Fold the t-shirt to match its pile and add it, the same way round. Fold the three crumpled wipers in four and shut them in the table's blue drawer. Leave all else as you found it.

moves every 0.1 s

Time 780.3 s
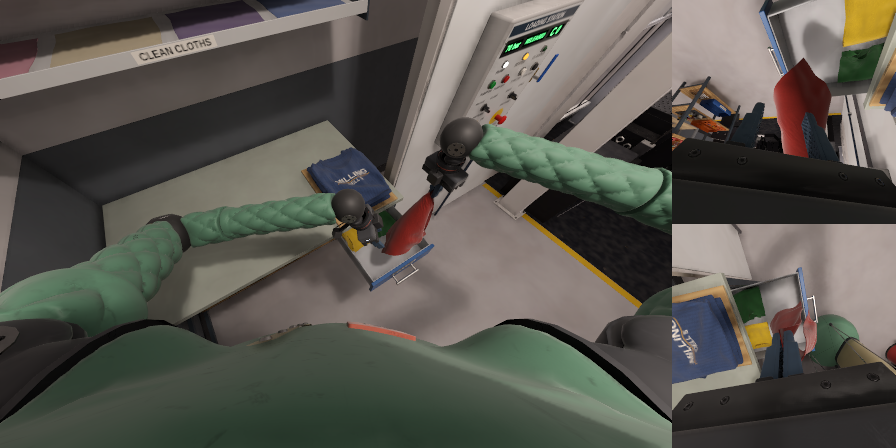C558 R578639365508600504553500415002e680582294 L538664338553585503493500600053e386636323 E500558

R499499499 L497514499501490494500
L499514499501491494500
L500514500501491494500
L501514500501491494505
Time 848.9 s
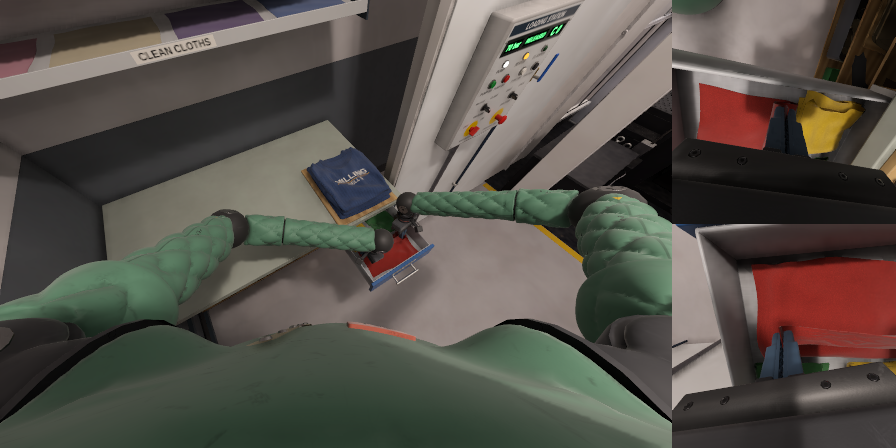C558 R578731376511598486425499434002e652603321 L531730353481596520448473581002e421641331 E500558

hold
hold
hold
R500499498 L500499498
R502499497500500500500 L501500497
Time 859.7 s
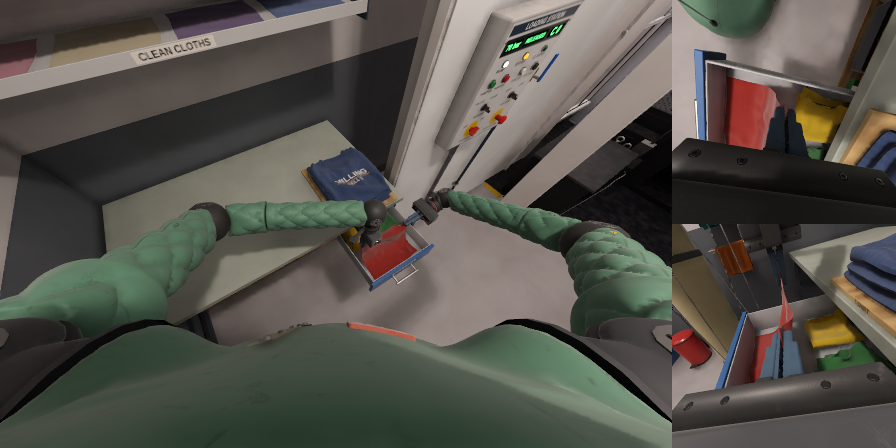C558 R574707379415521451450500586002e653619308 L528708353493600495446500584002e409636333 E500558

R493507509 L491507512
R493506509 L491507511
R492506509e477515511 L492506511
R493506508e477517509 L492506511
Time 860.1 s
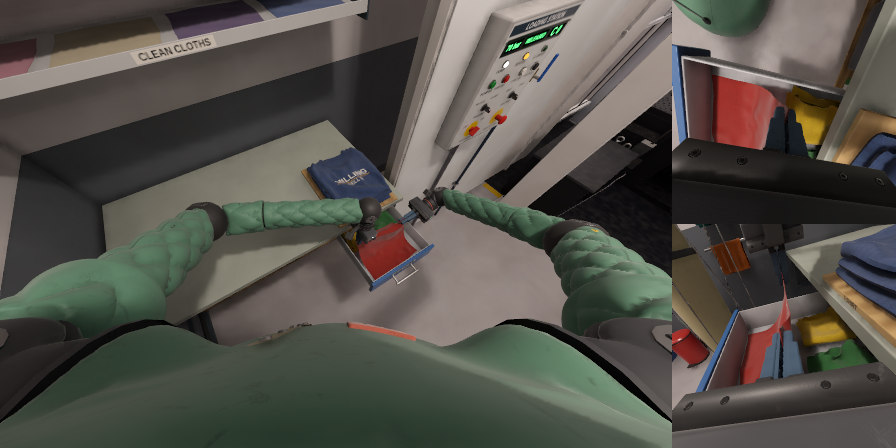C558 R572711383415521451450500586002e647622311 L525711359493600495446500584002e407635333 E500558

R494505506e479515509 L493505509
R495503505 L494504507
R496502504 L496502505
R497502503 L497501503
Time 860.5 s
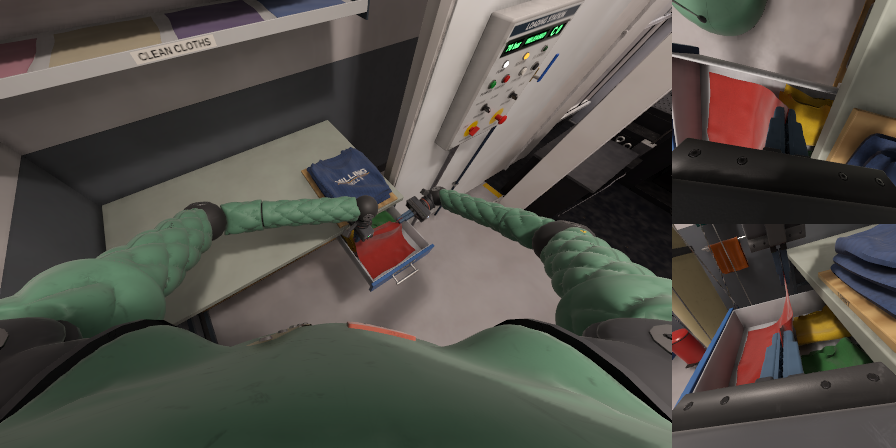C558 R571713385415521451450500586002e643625312 L523713361493600495446500584002e406635333 E500558

L498500501
hold
L499499499
hold
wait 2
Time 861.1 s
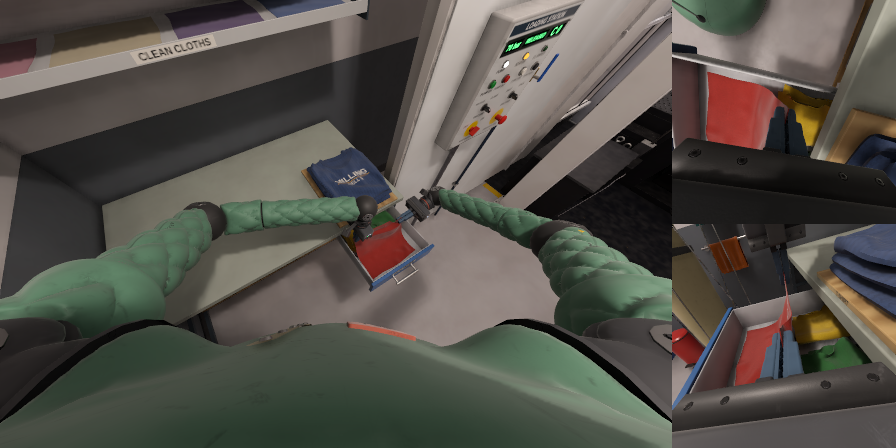C558 R570713386415521451450500586002e643626313 L523713362493600495446500584002e406635333 E500558

R500499498502498499500 L500499498501500501500
R501500496505496497500 L501500496
R502501494507495497500 L503501494502500501500
R503502492507494497500 L504502493503500502500
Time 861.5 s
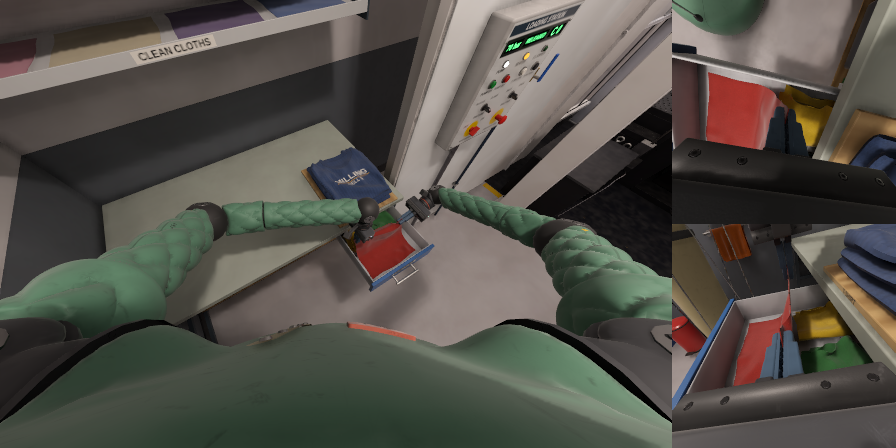C558 R571714384418526449446496584002e644624313 L523714361492600497446498584002e407635333 E500558

R503503492507494497500 L504502492504500502500
R503503493508494496500 L504503492503500502500
R503503494509492496500 L503504492504500502500
R503504495510489496500 L503504493504500503500e512500504
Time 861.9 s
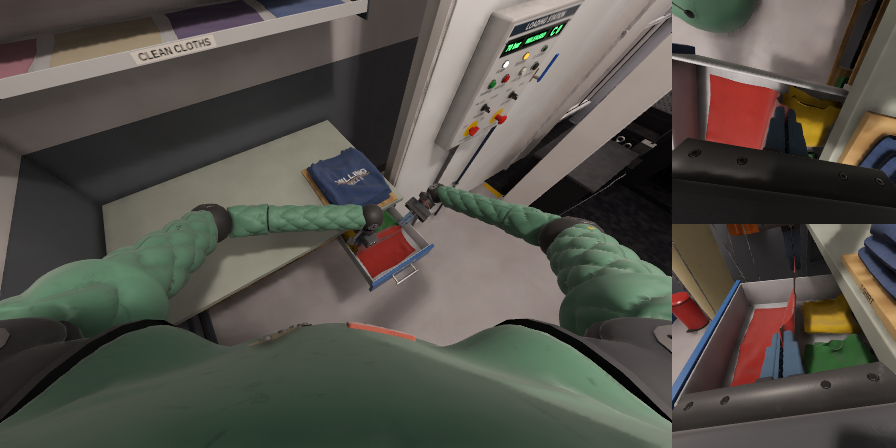C558 R572716382425536445438490578002e645622313 L525716358488599502446492584002e410637333 E500558

R502505495511488495500 L504504493505501503500
R501506495512487495500 L504505494505500503500
R502505496512487495500 L504506493506500503500
R502505495511487495500e493494513 L503506493506500503500
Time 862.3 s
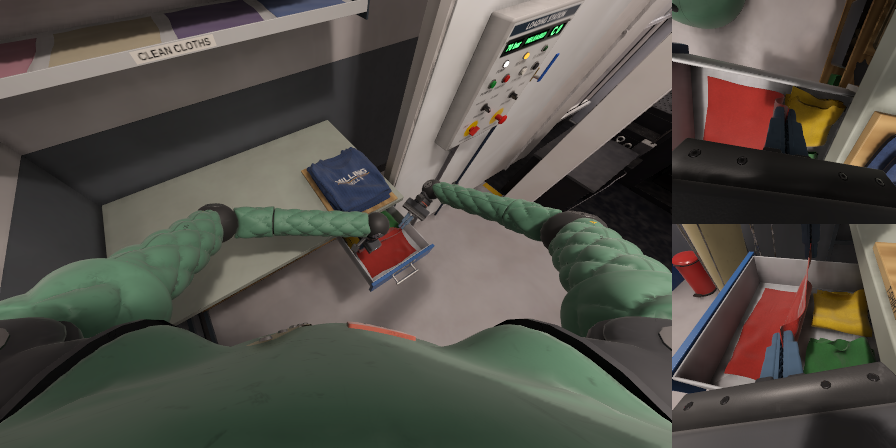C558 R574719380440552439422482561002e646619315 L528719355483598510447482583002e414637333 E500558

R503505495511487495500e494493512 L503506493506500503500
R502504496511487496500 L503505494505500503500
R502505496511486497500 L503505494504500503500
R501504496511484498500 L503504495504500502500
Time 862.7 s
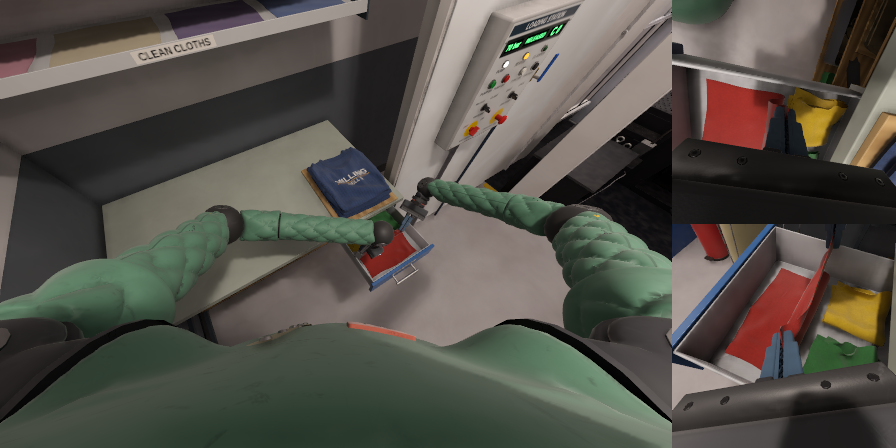C558 R575722379455564438412478541002e647616318 L529722353479596517448475582002e418639333 E500558

R501503495511483498500 L502504494504500502500
R501503495512482498500 L502504494504500502500
R502503496511482499500 L503504495504500502500
R502503496511482499500e496495507 L503504495504501502500
